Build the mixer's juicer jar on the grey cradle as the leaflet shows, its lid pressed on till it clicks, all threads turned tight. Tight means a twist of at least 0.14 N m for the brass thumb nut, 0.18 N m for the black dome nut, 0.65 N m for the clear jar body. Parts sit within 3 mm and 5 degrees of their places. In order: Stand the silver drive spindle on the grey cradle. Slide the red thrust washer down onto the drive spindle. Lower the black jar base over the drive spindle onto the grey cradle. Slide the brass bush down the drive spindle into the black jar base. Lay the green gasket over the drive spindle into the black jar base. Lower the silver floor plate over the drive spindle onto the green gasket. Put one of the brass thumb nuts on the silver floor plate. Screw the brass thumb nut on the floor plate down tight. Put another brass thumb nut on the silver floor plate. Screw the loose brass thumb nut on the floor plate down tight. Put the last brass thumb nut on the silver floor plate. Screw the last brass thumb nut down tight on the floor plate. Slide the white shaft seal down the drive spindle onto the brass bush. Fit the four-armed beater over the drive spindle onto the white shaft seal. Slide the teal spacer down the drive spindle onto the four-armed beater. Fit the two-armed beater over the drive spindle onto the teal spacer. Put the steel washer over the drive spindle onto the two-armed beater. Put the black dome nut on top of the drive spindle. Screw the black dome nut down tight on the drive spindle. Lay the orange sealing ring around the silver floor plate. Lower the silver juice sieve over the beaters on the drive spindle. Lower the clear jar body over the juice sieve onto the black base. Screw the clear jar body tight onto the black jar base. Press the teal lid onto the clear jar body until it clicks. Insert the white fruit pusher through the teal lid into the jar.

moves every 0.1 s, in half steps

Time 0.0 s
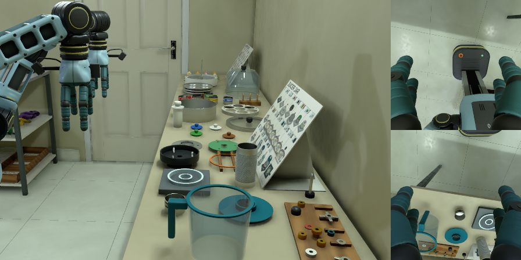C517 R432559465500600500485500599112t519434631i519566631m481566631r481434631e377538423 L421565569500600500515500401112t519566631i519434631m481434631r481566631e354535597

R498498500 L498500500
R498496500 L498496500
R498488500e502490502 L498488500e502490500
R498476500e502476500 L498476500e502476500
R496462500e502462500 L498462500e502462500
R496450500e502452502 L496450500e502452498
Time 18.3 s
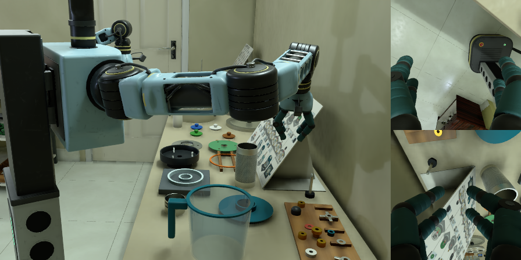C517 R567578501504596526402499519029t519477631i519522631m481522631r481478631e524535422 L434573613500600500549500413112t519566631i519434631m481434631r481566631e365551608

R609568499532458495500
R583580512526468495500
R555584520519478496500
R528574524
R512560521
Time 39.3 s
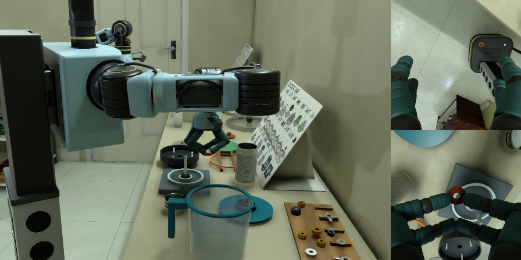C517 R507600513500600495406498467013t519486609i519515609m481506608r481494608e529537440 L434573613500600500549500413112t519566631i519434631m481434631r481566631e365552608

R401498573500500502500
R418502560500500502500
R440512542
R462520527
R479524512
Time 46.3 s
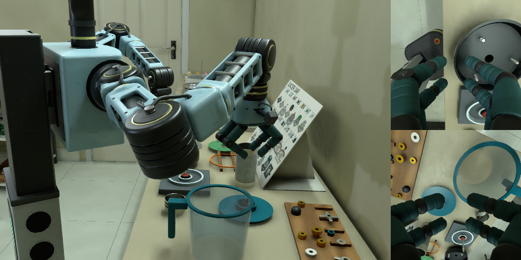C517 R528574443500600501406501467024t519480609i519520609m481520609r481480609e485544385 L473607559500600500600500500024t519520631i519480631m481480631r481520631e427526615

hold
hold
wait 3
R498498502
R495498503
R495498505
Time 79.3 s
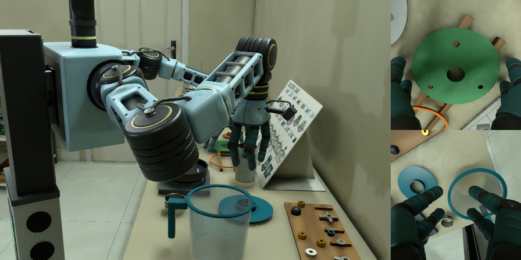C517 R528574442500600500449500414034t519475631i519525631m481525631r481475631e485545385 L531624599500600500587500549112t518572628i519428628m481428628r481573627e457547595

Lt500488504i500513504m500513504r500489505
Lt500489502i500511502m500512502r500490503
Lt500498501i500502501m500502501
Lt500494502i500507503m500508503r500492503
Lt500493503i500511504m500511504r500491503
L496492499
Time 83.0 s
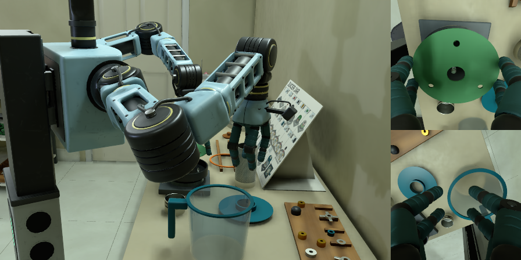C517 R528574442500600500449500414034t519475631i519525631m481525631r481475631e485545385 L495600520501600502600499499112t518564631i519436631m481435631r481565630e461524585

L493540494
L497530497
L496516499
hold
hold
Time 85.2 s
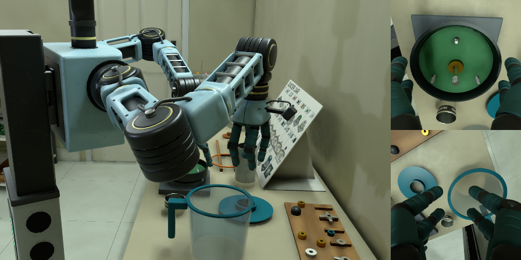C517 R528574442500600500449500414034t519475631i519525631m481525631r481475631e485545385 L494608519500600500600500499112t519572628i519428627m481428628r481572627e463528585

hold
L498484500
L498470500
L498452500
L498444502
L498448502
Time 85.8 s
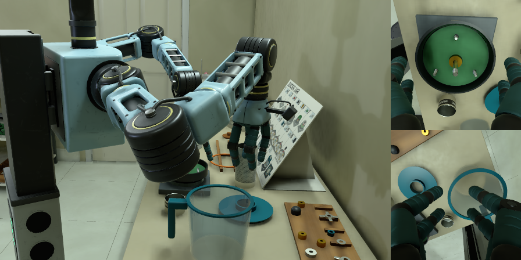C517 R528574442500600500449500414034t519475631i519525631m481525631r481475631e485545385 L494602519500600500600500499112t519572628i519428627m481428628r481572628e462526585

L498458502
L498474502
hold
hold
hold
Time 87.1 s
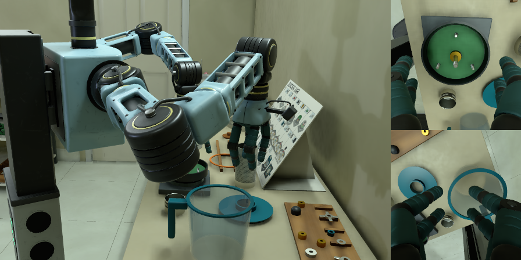C517 R528574442500600500449500414034t519475631i519525631m481525631r481475631e485545385 L494597519500600500600500499112t519567631i519433631m481433631r481567630e461523586

hold
hold
L496500518t500487500i500513500m500512500r500488500
L498502538
L498502569t500488500i500512500m500510500r500489500
L498504594t500489500i500511500m500510499r500490499
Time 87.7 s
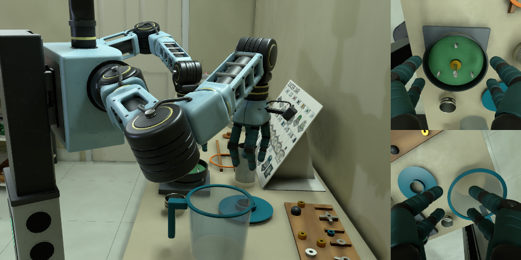C517 R528574442500600500449500414034t519475631i519525631m481525631r481475631e485545385 L494597526500600499600500499089t519553631i519447631m481445632r481554631e458524590

L497506618500498500500t500488500i500512500m500510500r500489500e439500575
L496508632t500488500i500512500m500510500r500489500
L497508640t500489500i500511500m500511500r500488500
L496506642t500495500i500504500m500511500r500490500
L496506644t500496500i500505500m500504500r500496500
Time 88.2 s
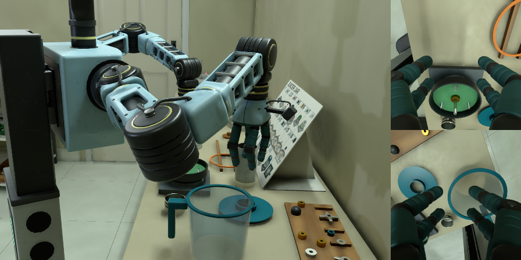C517 R528574442500600500449500414034t519475631i519525631m481525631r481475631e485545385 L494599550500600499600500499061t519538631i519461631m481459632r481540631e444525605

L496508644m500504500r500496500
L498508645t500497500i500504500r500497500
L497508647t500495499i500507499m500507499r500492499e431512536
L497508647504498501500t500501500i500501500m500502500r500499500
L496508644t500502500
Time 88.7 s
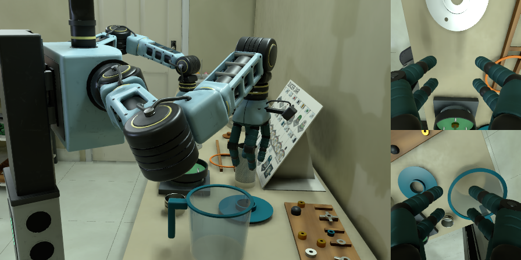C517 R528574442500600500449500414034t519475631i519525631m481525631r481475631e485545385 L494600579500600499600500500051t519533631i519466631m481465631r481534631e428528615

L497514638m500499500
L497522628
L498542604
L498558577
R498498500 L498562547
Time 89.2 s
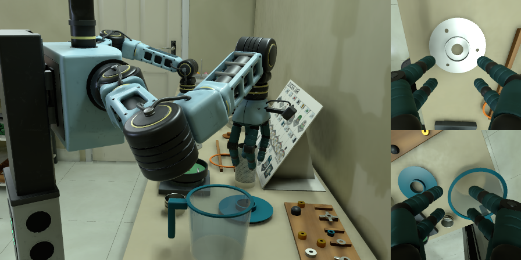C517 R528574443500600500449500414034t519475631i519525631m481525631r481475631e485545385 L494608604499600499600501500055t519536631i519465631m481464631r481536631e421533618

L499556524
L498544510
L498530502
L498516500500500498500
hold
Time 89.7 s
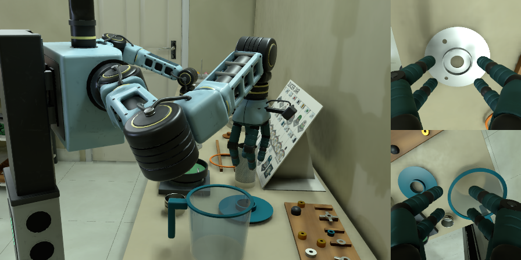C517 R528574443500600500449500414034t519475631i519525631m481525631r481475631e485545385 L494615606500600500600500500055t519536631i519465631m481464631r481536631e422536618

L498502500
hold
hold
L500512498
L501524496500502500500
L501534496e517508496
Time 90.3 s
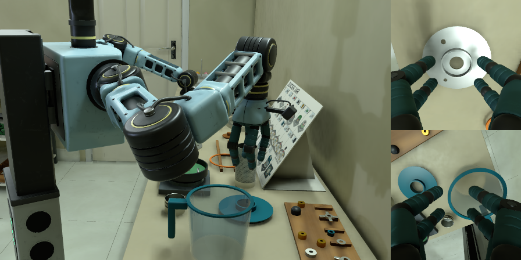C517 R528574443500600500449500414034t519475631i519525631m481525631r481475631e485545385 L494618605500600500600500500055t519536631i519465631m481464631r481536631e423537618

L500534498
L498530498
L498522500
L498514500
hold
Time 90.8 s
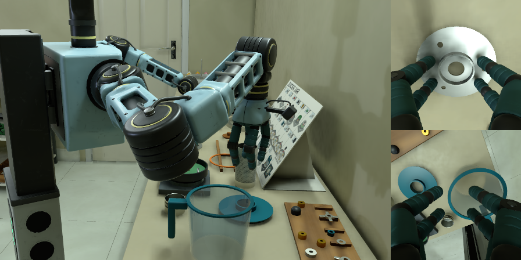C517 R528574443500600500449500414034t519475631i519525631m481525631r481475631e485545385 L495623605500600500600500499055t519536631i519465631m481464631r481536631e425538618

hold
hold
Lt500495500i500505500m500505500r500495500
hold
Lt500495500i500505500m500505500r500495500
Lt500495500i500505500m500505500r500495500
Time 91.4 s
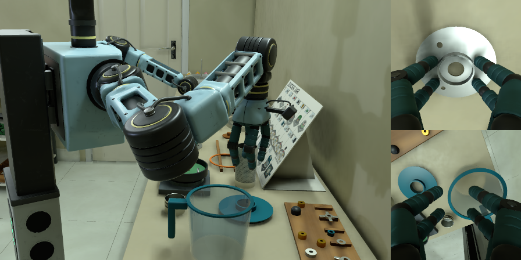C517 R528574443500600500449500414034t519475631i519525631m481525631r481475631e485545385 L495623605500600500600500499048t519532631i519468631m481468631r481532631e425538618

Lt500495500i500505500m500505500r500495500
Lt500495500i500506500m500505500r500495500
Lt500495500i500506500m500505500r500494500
Lt500499499i500502499m500502499r500498499
Lt500495499i500508498m500508498r500492498
Lt500491498i500515496m500515496r500486496
L498498500t500489497i500518495m500517495r500482495
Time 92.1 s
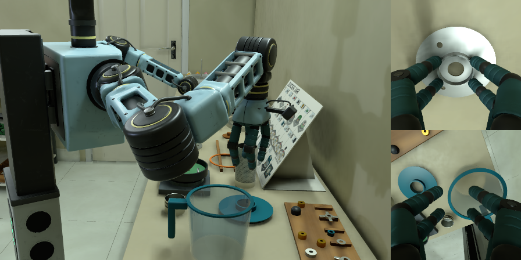C517 R528574442500600500449500414034t519475631i519525631m481525631r481475631e485545385 L495623605500600500600500499036t519526631i519474631m481474631r481526631e425538618

L498492500t500492498i500513497m500512497r500487497
L498490502i500508498r500492498
L498480502t500495499i500509498m500509498r500491498
L498470500i500510498r500490498
L497468497
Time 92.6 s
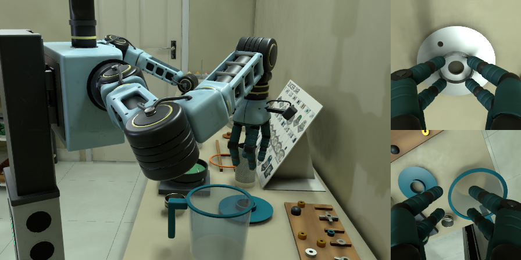C517 R528574443500600500449500414034t519475631i519525631m481525631r481475631e485545385 L495620605500600500600500500028t519522630i519478630m481479630r481522630e424537618

L497472497
L498482500t499494498i500511496m500511497r500488496
Lt499492498i500513495m500512496r500487495
Lt500491498i500515495m500514496r500485495
hold
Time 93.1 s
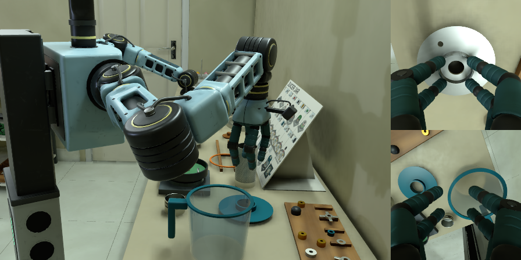C517 R528574443500600500449500414034t519475631i519525631m481525631r481475631e485545385 L495617605500600500600500499028t519522630i519478631m481479630r481522631e423536618

hold
L498480500
L498458500
L497430493
L497410483500502500500
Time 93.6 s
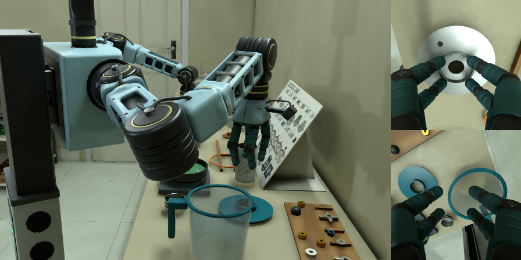C517 R528574443500600500449500414034t519475631i519525631m481525631r481475631e485545385 L495611605500600500600500500027t520522630i519478631m481479631r481522631e422534618

L496404460500508500500
L498408434500512500500e506458491
L498430403500518500500
L497454379500522500500
L496474364500526502500
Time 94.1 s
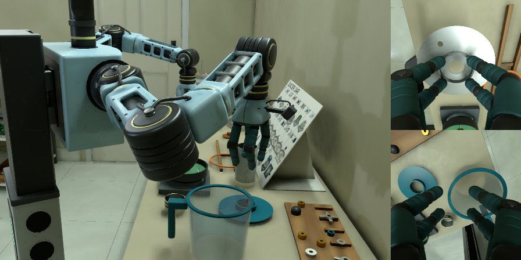C517 R528574443500600500449500414034t519475631i519525631m481525631r481475631e485545385 L494596591501600500600499491027t520522630i519478631m481479631r481522631e423527617

L496486358500526502500
L496492354498528502500
L497496352498528500500
L495496352498528500500e577482453
L495496352498526500500e582482444
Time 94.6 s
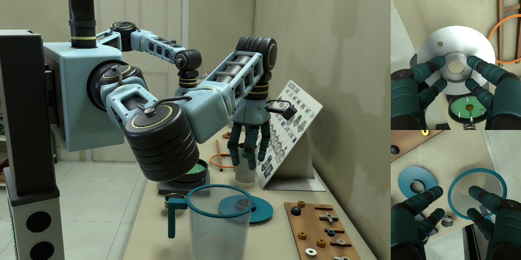C517 R528574443500600500449500414034t519475631i519525631m481525631r481475631e485545385 L495594565500600501597500474027t520522630i519478631m481479631r481522631e436524610

L494496354498526500500e583484436
L494496354498526500500e583488428
L494496356498526500500
L495496362498526500500
L493498378498524500500
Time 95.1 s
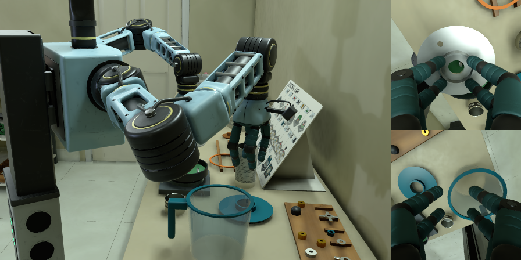C517 R528574442500600500449500414034t519475631i519525631m481525631r481475631e485545385 L494593534500600501590500456027t520522630i519478631m481479631r481522631e453521596

L495504399498520500500
L495520427498514500500
L496538454
L497548477
L498550491
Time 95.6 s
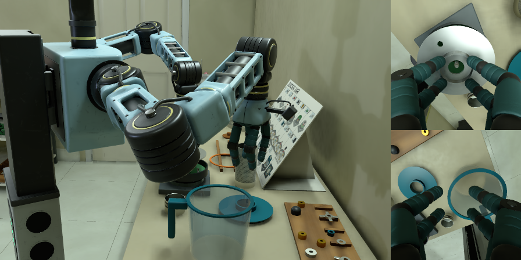C517 R528574442500600500449500414034t519475631i519525631m481525631r481475631e485545385 L494598519500600501585501448027t520522630i519478631m481479631r481522631e461524585

L497540497
L496528499
L496516501
hold
hold
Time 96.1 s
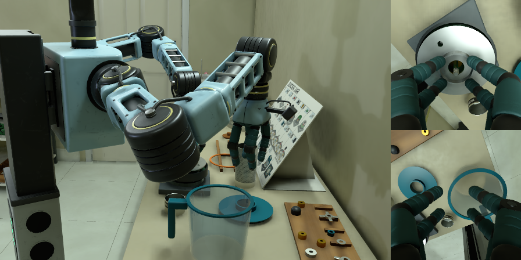C517 R528574442500600500449500414034t519475631i519525631m481525631r481475631e485545385 L494604519500600500585500448027t520522630i519478631m481479631r481522631e462526585

hold
hold
L498502502498502500500
L498506502496504499500
L496512501
L498514502
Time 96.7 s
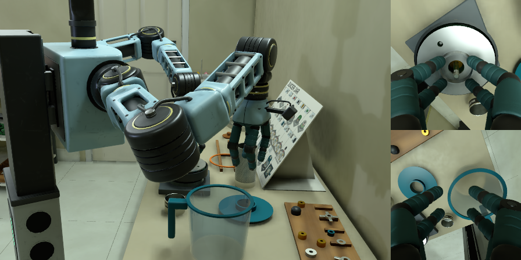C517 R528574442500600500449500414034t519475631i519525631m481525631r481475631e485545385 L494605519500600499584499446027t520522630i519478631m481479631r481522631e462527586

L498516502
L498516502
L498514500
L496512499
L498508502
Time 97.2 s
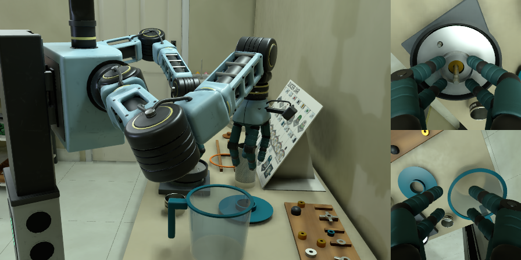C517 R528574442500600500449500414034t519475631i519525631m481525631r481475631e485545385 L494608519500600498584499446027t520522630i519478631m481479631r481522631e463529585

L498504502
hold
hold
L496502499
hold
L496502501
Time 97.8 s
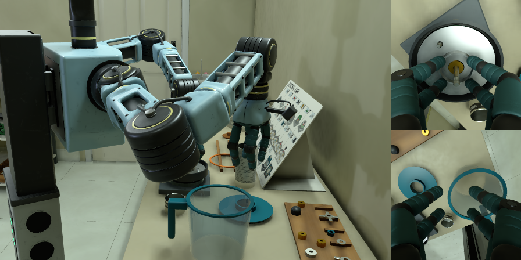C517 R528574442500600500449500414034t519475631i519525631m481525631r481475631e485545385 L494609519500600498584499446027t520522630i519478631m481479631r481522631e463529585

L498502502i500514495
Lt499495498i500509497m500508497r500490497
Lt499502500i500500499m500499499r500500499
Lt499507501i500493501m500493501r500506501
Lt499507501i500492501m500491501r500508501
hold
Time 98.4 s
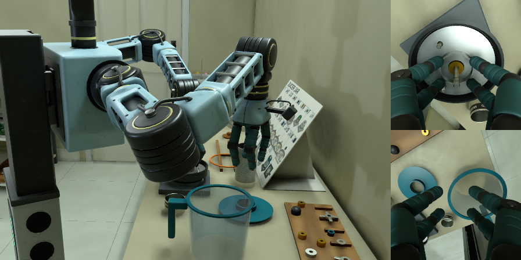C517 R528574442500600500449500414034t519475631i519525631m481525631r481475631e485545385 L494609519500600498584499446037t519527631i519474631m481475631r481526631e463530585

Lm500496500r500504500
Li500499500r500501500
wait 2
R510510502502496502500 L498480502
R527524506501490504500 L498458502
R549544508503484507500 L498432502
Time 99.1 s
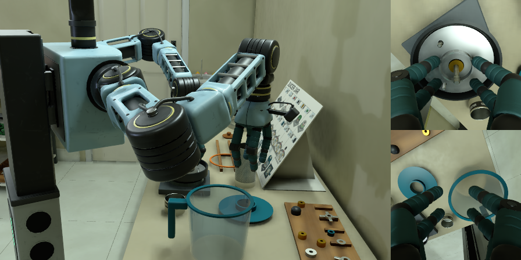C517 R530575443499600500451500413034t519475631i519525631m481525631r481475631e486545385 L494607519500600498584499446042t518529631i519471631m481471631r481529631e462528586

R569560511505478507500 L495420503
R587576513506472509500 L491426514
R597586515506468509500 L483440531
R603594516506466511500 L471456559
R599600515504468509500 L459468585
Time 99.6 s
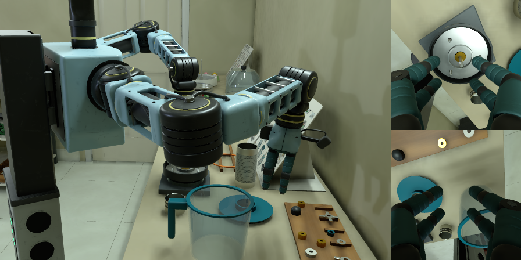C517 R547591445490599503468500405034t519475631i519525631m481525631r481475631e497542391 L492594523501600498584498446042t518529631i519471631m481471631r481529631e457522591

R581602513503474507500 L448472610502500500500e417482584
R558600508502480502500 L439474624
R532586505502488500500 L436474629
R514568501 L431472631
R504548499 L429474630
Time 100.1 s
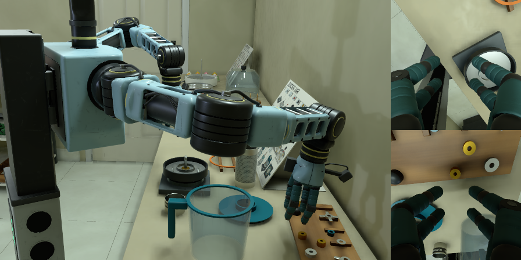C517 R559610447484599503481500402034t519475631i519525631m481525631r481475631e508542399 L481588547502600498584498446042t518529631i519471631m481471631r481529631e436521609

R500530500 L425474629503500503500
R500516500 L421476628e349524547
L418474626
L412474622
L409476620
